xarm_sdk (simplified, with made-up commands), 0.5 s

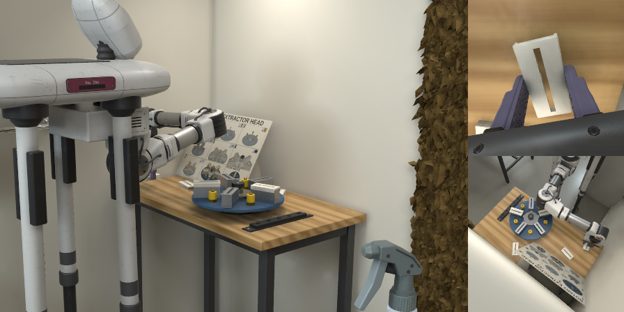R 605 386 48, 1 0 -100, -11 99 0, 40. Base. Camera -824 -1471 595, 70 69 -20, 70 -71 1
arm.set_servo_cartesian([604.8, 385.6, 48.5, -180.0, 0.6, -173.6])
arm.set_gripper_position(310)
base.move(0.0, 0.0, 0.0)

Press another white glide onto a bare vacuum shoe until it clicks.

arm.set_servo_cartesian([592.6, 263.0, 99.0, -178.7, 0.7, -167.5])
arm.set_gripper_position(235)
base.move(-0.1, -0.1, 0.0)
